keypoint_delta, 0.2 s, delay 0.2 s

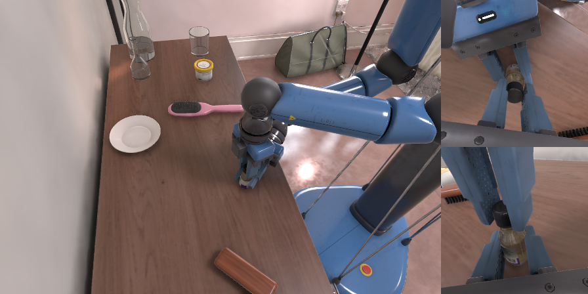R 81 612 389, -52 34 -78, -83 0 56, 30. L 83 558 391, 0 100 0, 48 0 -87, 23. Camera 1440, 2 78 63, 100 -3 0

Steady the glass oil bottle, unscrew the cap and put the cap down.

R500501500474501517524500483 L500500500498501533501501467
